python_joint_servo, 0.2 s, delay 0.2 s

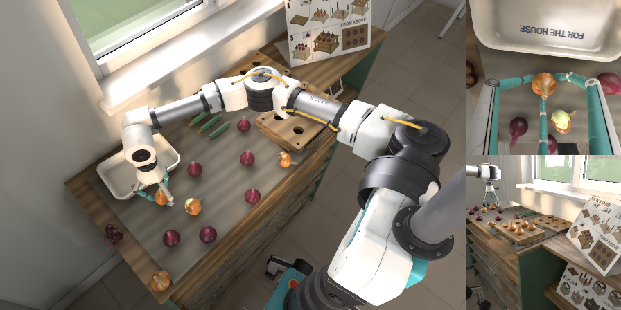R joints 84 10 -92 63 -95 83 3, 600 61 38, 0 0 -100, -64 -77 0, 51, tips 0 -30 200, 29 16 200, -29 16 200. Torso joints 363. Base. Camera 136 308 969, 32 -46 -83, -83 -56 -1
arm.servo_j([1.463, 0.179, -1.613, 1.092, -1.666, 1.446, 0.050])
arm.gripper.move(0.051)
arm.move_thumb(0.000, -0.030, 0.200)
arm.move_index(0.029, 0.016, 0.200)
arm.move_middle(-0.029, 0.016, 0.200)
torso.move(0.363)
base.move(0.000, 0.000, 0.000)

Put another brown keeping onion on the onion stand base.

arm.servo_j([1.463, 0.179, -1.613, 1.091, -1.665, 1.447, 0.049])
arm.gripper.move(0.034)
arm.move_thumb(0.000, -0.016, 0.196)
arm.move_index(0.009, 0.005, 0.194)
arm.move_middle(-0.009, 0.005, 0.194)
